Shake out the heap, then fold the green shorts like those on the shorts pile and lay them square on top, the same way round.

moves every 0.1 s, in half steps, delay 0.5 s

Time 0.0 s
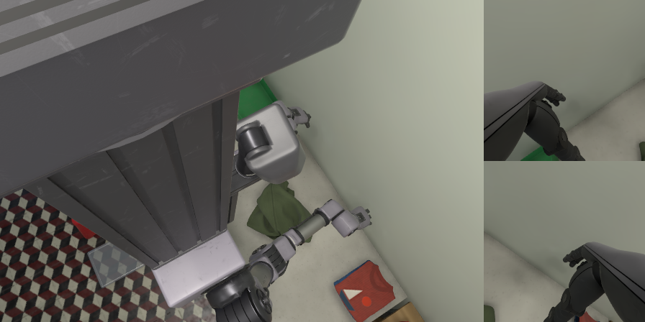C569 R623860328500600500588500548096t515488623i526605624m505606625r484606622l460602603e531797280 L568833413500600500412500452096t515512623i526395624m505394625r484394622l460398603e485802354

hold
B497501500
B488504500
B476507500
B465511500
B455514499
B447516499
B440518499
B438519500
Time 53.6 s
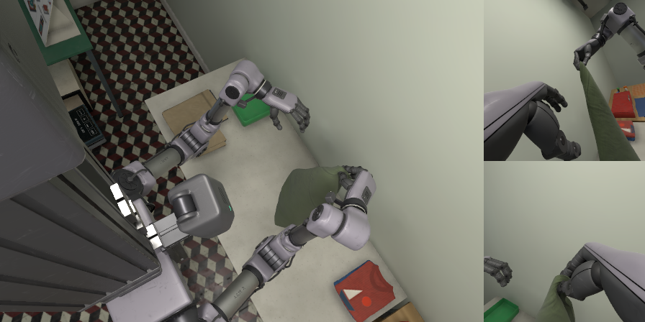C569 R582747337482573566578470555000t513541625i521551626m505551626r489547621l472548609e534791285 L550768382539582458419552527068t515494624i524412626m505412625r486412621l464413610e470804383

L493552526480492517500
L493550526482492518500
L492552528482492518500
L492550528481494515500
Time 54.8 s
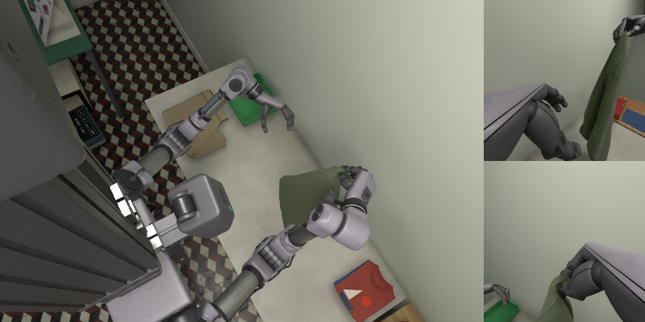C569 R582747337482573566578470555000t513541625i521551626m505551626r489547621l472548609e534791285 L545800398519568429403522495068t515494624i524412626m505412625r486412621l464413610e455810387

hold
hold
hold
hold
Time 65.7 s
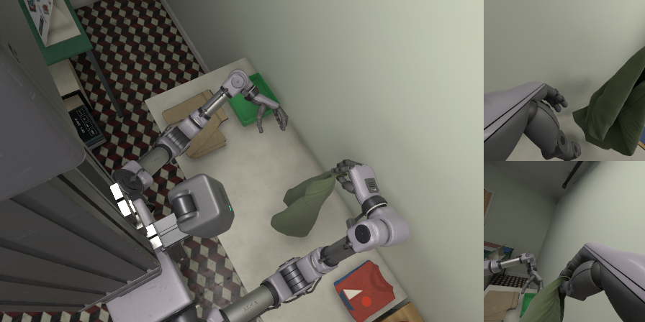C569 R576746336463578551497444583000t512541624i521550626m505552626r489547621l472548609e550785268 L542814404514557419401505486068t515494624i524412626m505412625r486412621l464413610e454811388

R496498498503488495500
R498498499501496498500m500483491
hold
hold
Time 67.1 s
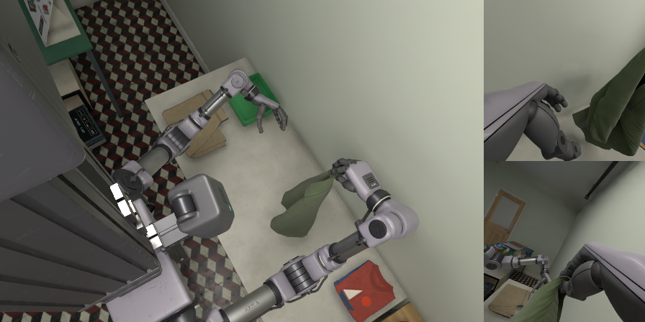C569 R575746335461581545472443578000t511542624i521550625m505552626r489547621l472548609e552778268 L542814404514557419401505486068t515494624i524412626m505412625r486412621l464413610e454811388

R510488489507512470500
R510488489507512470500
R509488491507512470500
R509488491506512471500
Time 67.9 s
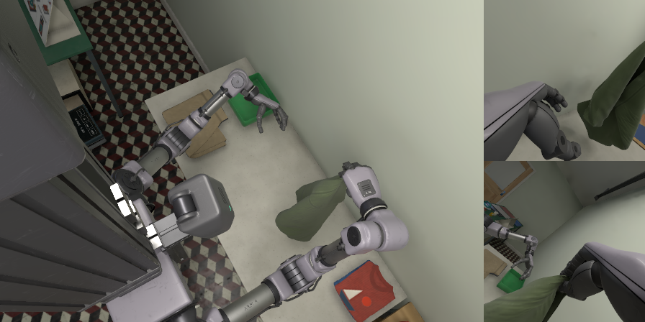C569 R580742332506583556463450578000t511542624i521550626m505553626r489547621l472548609e550782270 L542814404514557419401505486068t515494624i524412626m505412625r486412621l464413610e454811388

R509490491507514470500
R509490491508512472500
R506494497505508482500
hold
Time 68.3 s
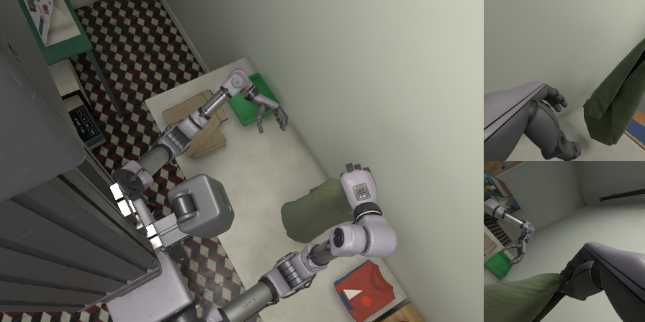C569 R583739330529576558460454580000t511542624i521550626m505553627r489547621l472548609e548784272 L542814404514557419401505486068t515494624i524412626m505412625r486412621l464413610e454811388

hold
hold
hold
hold
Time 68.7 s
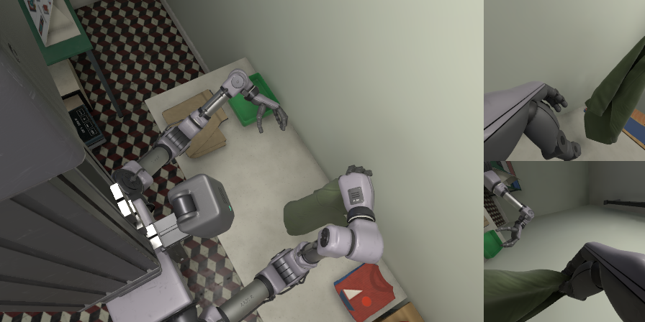C569 R586737328550564558458459581000t511543624i521550626m505554627r489547621l472548609e545788275 L542814404514557419401505486068t515494624i524412626m505412625r486412621l464413610e454811388

hold
hold
hold
hold
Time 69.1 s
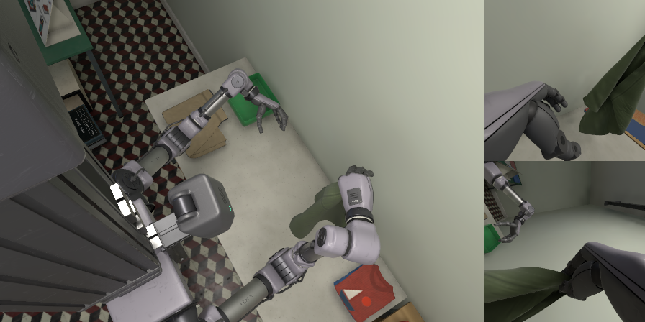C569 R587736328553562558458460581000t511543624i521550626m505554627r489547621l472548609e544788276 L542814404514557419401505486068t515494624i524412626m505412625r486412621l464413610e454811388

hold
R498492508
R487460547
R481440571
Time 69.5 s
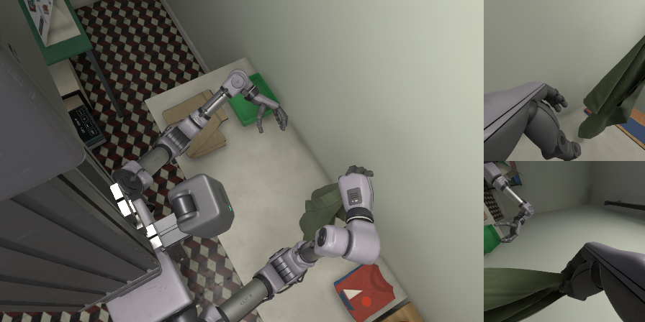C569 R587736328553562558458460581000t511543624i521550626m505554627r489547621l472548609e544788276 L542814404514557419401505486068t515494624i524412626m505412625r486412621l464413610e454811388

R503498490
R533580382
R525570400
R488474536
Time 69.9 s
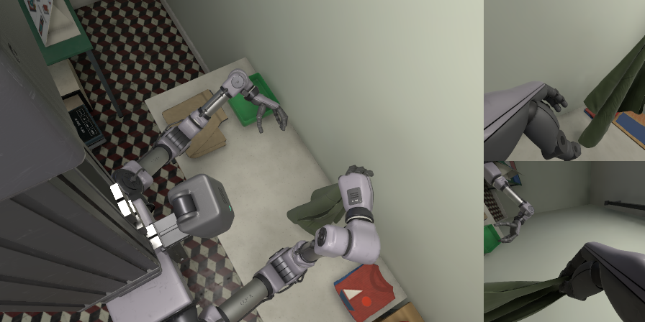C569 R587736329552562558458460581000t511543624i521550626m505554627r489547621l472548609e544788276 L542814404514557419401505486068t515494624i524412626m505412625r486412621l464413610e454811388

R466410625
R489474535
R527570397
R525572400
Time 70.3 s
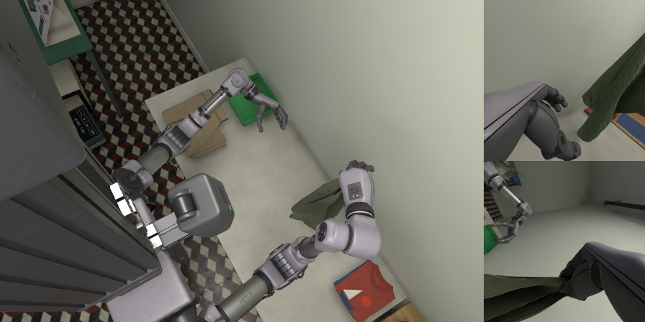C569 R588737326553562558459459581000t511543624i521550626m505554627r489547621l472548609e546789273 L542814405514557419401505486068t515494624i524412626m505412625r486412621l464413610e454811388

R488478536
R469424615
R485470546
R507530461
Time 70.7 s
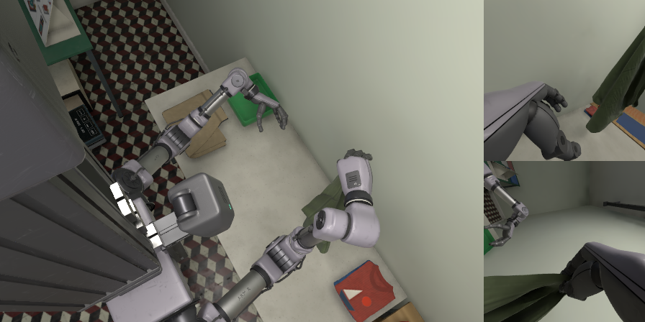C569 R585731334552562558458459581000t511543624i521550626m505554627r489547621l472548609e542782281 L542813406514557419401505486068t515494624i524412626m505412625r486412621l464413610e454810388

R512536452
R504512484
hold
hold
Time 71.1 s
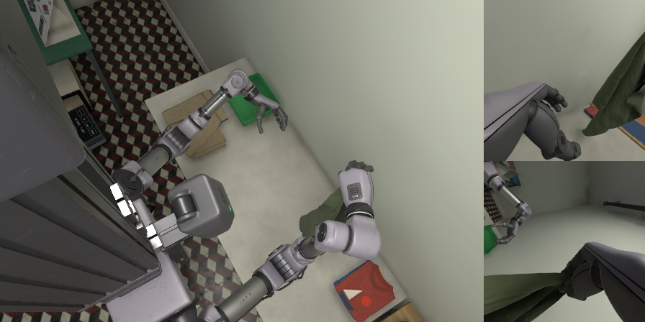C569 R585732334552562559458459581000t511543624i521550626m505554627r489547621l472548609e542783281 L542814405514557419401505486068t515494624i524412626m505412625r486412621l464413610e454810388

hold
hold
hold
hold
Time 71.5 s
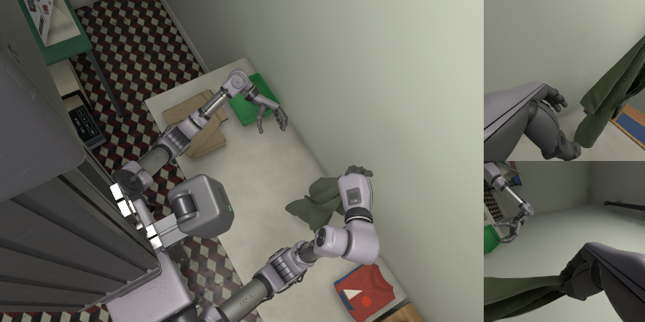C569 R586736328553562558458459581000t511543624i521550626m505554627r489547621l472548609e544788276 L542814404514557419401505486068t515494624i524412626m505412625r486412621l464413610e454811388

hold
hold
hold
hold
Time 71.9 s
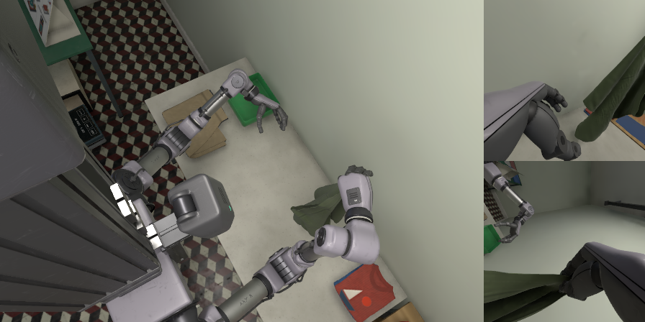C569 R586736328553562558458460581000t511543624i521550626m505554627r489547621l472548609e544788276 L542814404514557419401505486068t515494624i524412626m505412625r486412621l464413610e454811388

hold
hold
hold
hold
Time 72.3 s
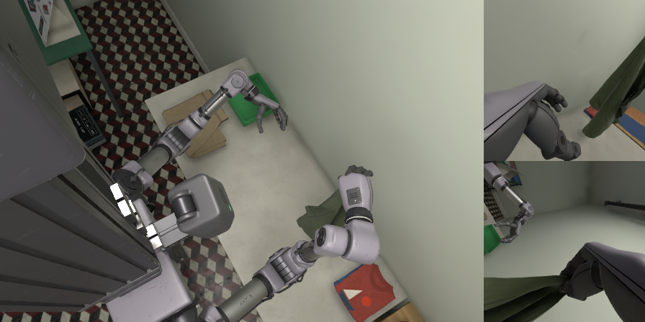C569 R586736328553562558458460581000t511543624i521550626m505554627r489547621l472548609e544788276 L542814404514557419401505486068t515494624i524412626m505412625r486412621l464413610e454811388

hold
hold
hold
hold
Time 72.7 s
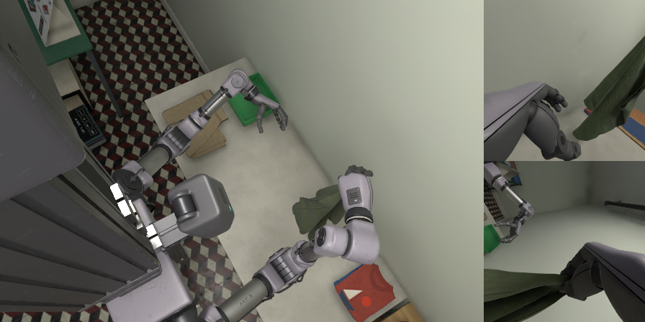C569 R586736328553562558458460581000t511543624i521550626m505554627r489547621l472548609e544788276 L542814404514557419401505486068t515494624i524412626m505412625r486412621l464413610e454811388

hold
hold
hold
hold
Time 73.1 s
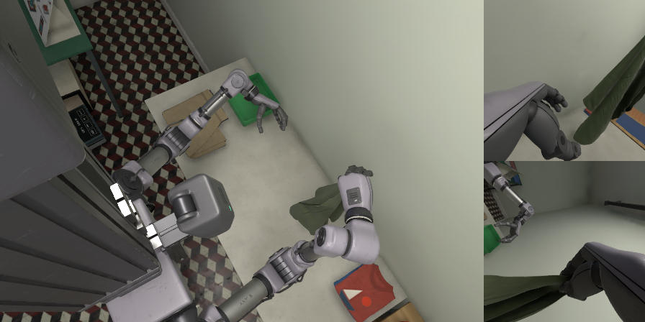C569 R586736328553562558458460581000t511543624i521550626m505554627r489547621l472548609e544788276 L542814404514557419401505486068t515494624i524412626m505412625r486412621l464413610e454811388

hold
hold
hold
hold
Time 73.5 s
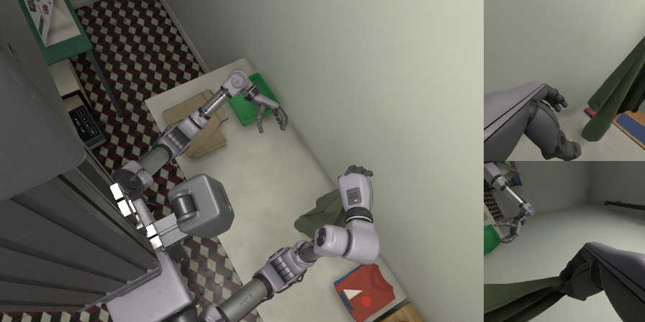C569 R586736328553562558458460581000t511543624i521550626m505554627r489547621l472548609e544788276 L542814404514557419401505486068t515494624i524412626m505412625r486412621l464413610e454811388

hold
hold
hold
hold
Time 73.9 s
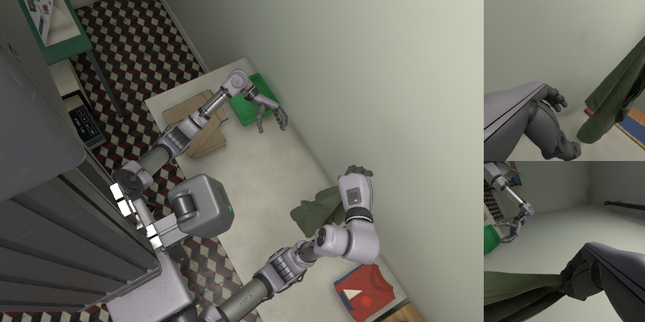C569 R586736328553562558458460581000t511543624i521550626m505554627r489547621l472548609e544788276 L542814404514557419401505486068t515494624i524412626m505412625r486412621l464413610e454811388

hold
hold
hold
hold
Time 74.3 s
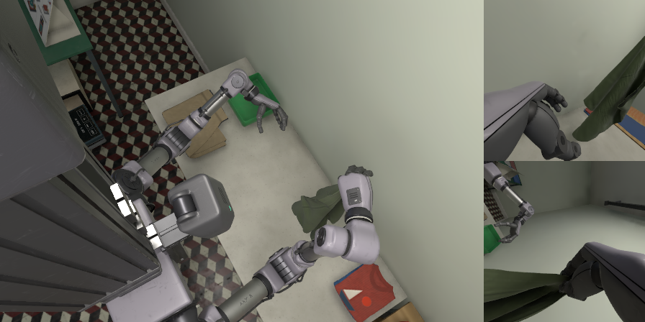C569 R586736328553562558458460581000t511543624i521550626m505554627r489547621l472548609e544788276 L542814404514557419401505486068t515494624i524412626m505412625r486412621l464413610e454811388

hold
hold
hold
hold
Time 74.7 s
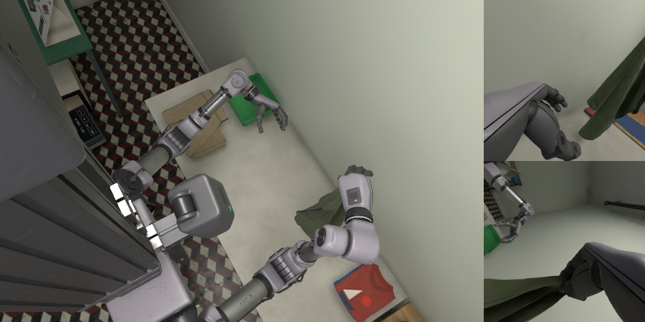C569 R586736328553562558458460581000t511543624i521550626m505554627r489547621l472548609e544788276 L542814404514557419401505486068t515494624i524412626m505412625r486412621l464413610e454811388

hold
hold
hold
hold
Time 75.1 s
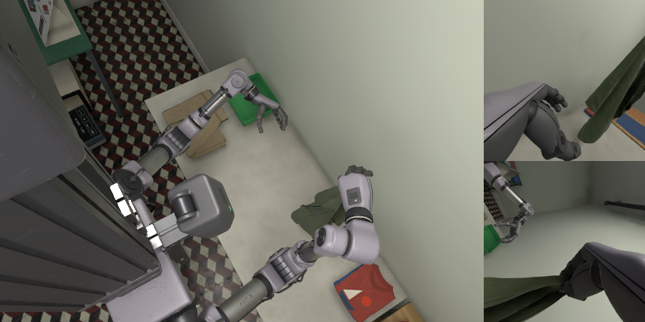C569 R586736328553562558458460581000t511543624i521550626m505554627r489547621l472548609e544788276 L542814404514557419401505486068t515494624i524412626m505412625r486412621l464413610e454811388

hold
hold
hold
hold
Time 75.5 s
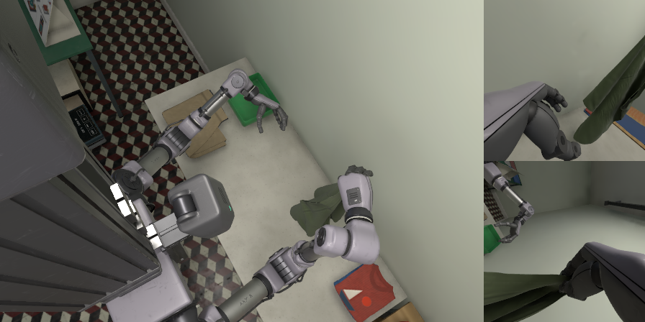C569 R586736328553562558458460581000t511543624i521550626m505554627r489547621l472548609e544788276 L542814404514557419401505486068t515494624i524412626m505412625r486412621l464413610e454811388

hold
hold
hold
hold
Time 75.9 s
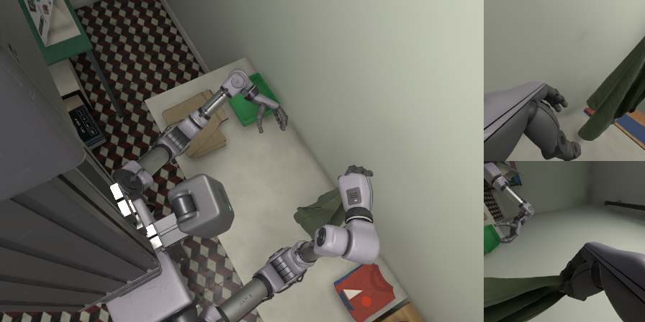C569 R586736328553562558458460581000t511543624i521550626m505554627r489547621l472548609e544788276 L542814404514557419401505486068t515494624i524412626m505412625r486412621l464413610e454811388

hold
hold
hold
hold
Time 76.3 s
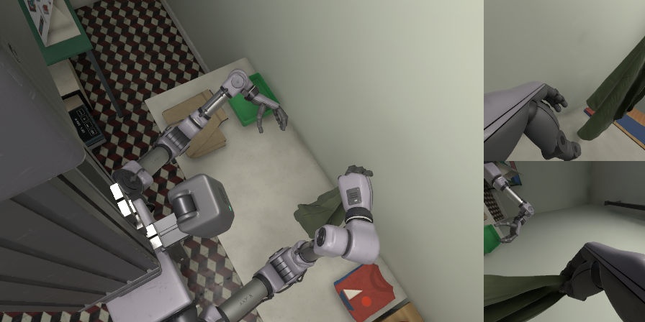C569 R586736328553562558458460581000t511543624i521550626m505554627r489547621l472548609e544788276 L542814404514557419401505486068t515494624i524412626m505412625r486412621l464413610e454811388

hold
hold
hold
hold
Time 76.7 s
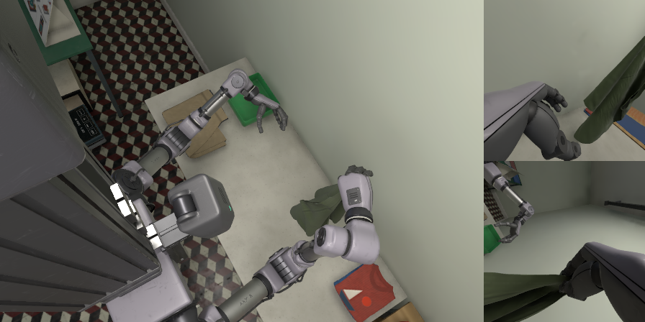C569 R586736328553562558458460581000t511543624i521550626m505554627r489547621l472548609e544788276 L542814404514557419401505486068t515494624i524412626m505412625r486412621l464413610e454811388

hold
hold
hold
hold
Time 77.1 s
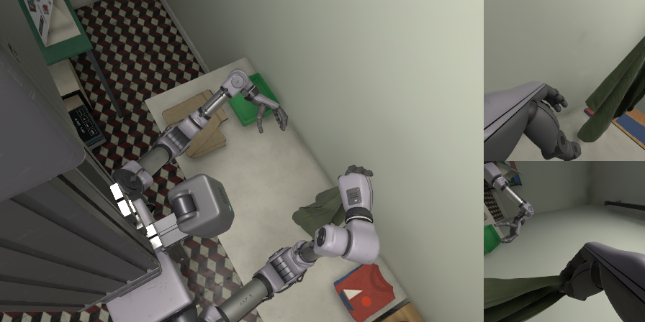C569 R586736328553562558458460581000t511543624i521550626m505554627r489547621l472548609e544788276 L542814404514557419401505486068t515494624i524412626m505412625r486412621l464413610e454811388

hold
hold
hold
hold
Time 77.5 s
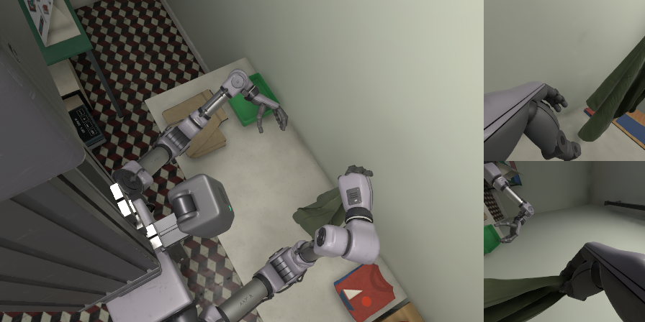C569 R586736328553562558458460581000t511543624i521550626m505554627r489547621l472548609e544788276 L542814404514557419401505486068t515494624i524412626m505412625r486412621l464413610e454811388

hold
hold
hold
hold
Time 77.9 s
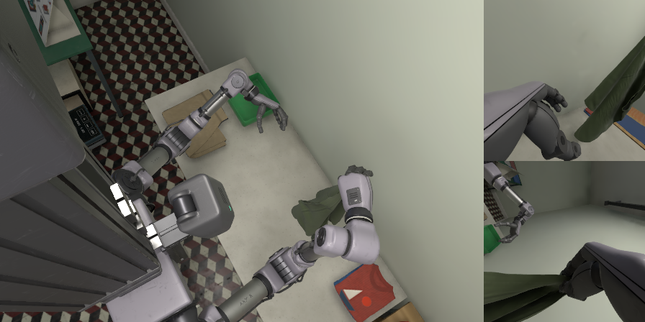C569 R586736328553562558458460581000t511543624i521550626m505554627r489547621l472548609e544788276 L542814404514557419401505486068t515494624i524412626m505412625r486412621l464413610e454811388

hold
hold
hold
hold
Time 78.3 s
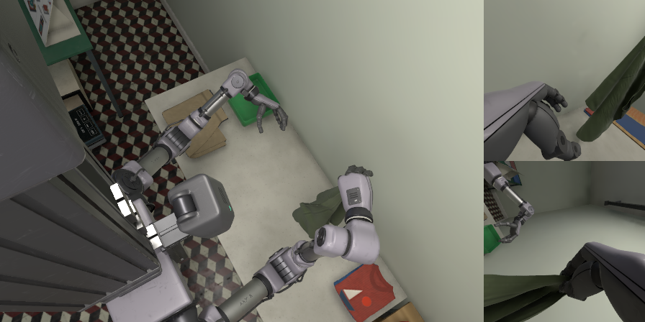C569 R586736328553562558458460581000t511543624i521550626m505554627r489547621l472548609e544788276 L542814404514557419401505486068t515494624i524412626m505412625r486412621l464413610e454811388

hold
hold
hold
hold
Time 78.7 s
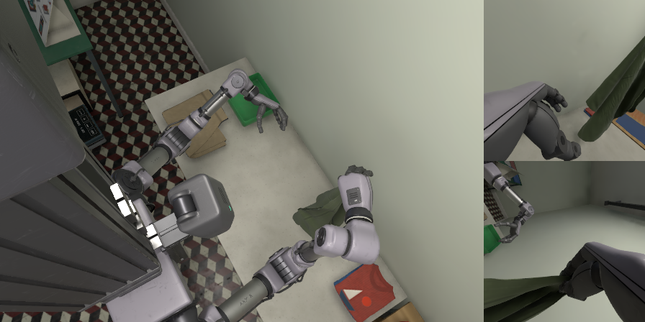C569 R586736328553562558458460581000t511543624i521550626m505554627r489547621l472548609e544788276 L542814404514557419401505486068t515494624i524412626m505412625r486412621l464413610e454811388

hold
hold
hold
hold
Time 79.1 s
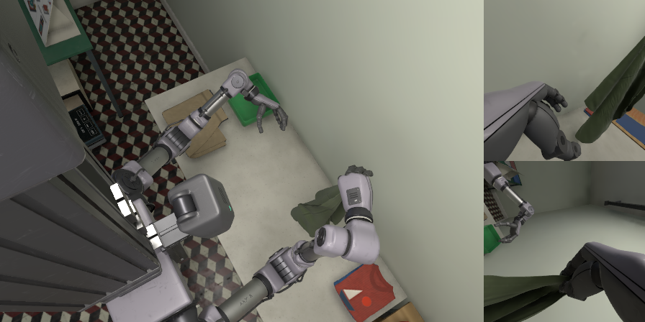C569 R586736328553562558458460581000t511543624i521550626m505554627r489547621l472548609e544788276 L542814404514557419401505486068t515494624i524412626m505412625r486412621l464413610e454811388

hold
hold
hold
hold
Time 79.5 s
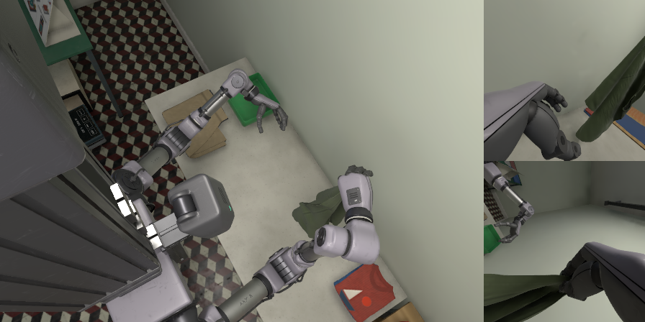C569 R586736328553562558458460581000t511543624i521550626m505554627r489547621l472548609e544788276 L542814404514557419401505486068t515494624i524412626m505412625r486412621l464413610e454811388

hold
hold
hold
hold
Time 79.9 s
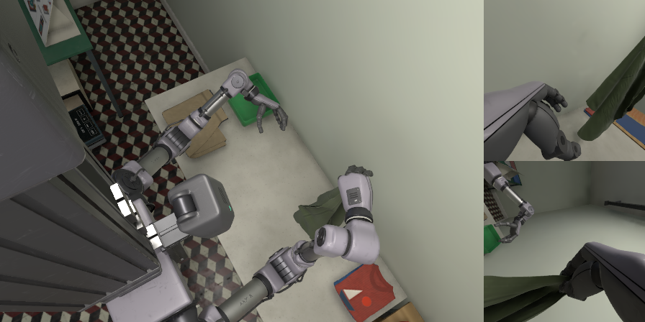C569 R586736328553562558458460581000t511543624i521550626m505554627r489547621l472548609e544788276 L542814404514557419401505486068t515494624i524412626m505412625r486412621l464413610e454811388

hold
hold
hold
hold
